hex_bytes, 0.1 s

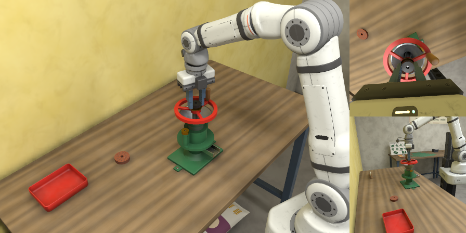R 48 654 935, 0 100 -1, 90 0 43, 31. Base. Camera 1709, -2 60 80, 100 3 0

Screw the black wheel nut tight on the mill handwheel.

8008008007F8804A95FEF800800800
